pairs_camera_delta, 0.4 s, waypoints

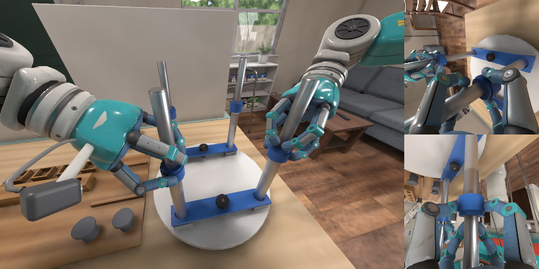R 139 20 241, -54 84 -3, 15 6 -99, 32, tips 0 -33 123, 31 0 122, 0 12 117, -12 0 117. L -37 40 213, 75 45 48, -33 89 -31, 28, tips 0 30 123, 12 0 117, 0 -12 117, -34 0 123. Base. Head -8 36. Camera 1171, 0 -81 -59

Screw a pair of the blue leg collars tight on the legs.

R: position x=-2 y=-2 z=+2 rotation rx=+0.4 ry=+19.0 rz=+14.3 grip=-15 thumb thumb_x=+0 thumb_y=+16 thumb_z=-5 index index_x=-21 index_y=+0 index_z=-7 middle middle_x=+0 middle_y=+0 middle_z=+0 ring ring_x=+0 ring_y=+0 ring_z=+0 | L: position x=-1 y=+3 z=-5 rotation rx=+0.3 ry=+20.6 rz=+15.8 grip=-15 thumb thumb_x=+0 thumb_y=-14 thumb_z=-5 index index_x=+0 index_y=+0 index_z=+0 middle middle_x=+0 middle_y=+0 middle_z=+0 ring ring_x=+24 ring_y=+0 ring_z=-8
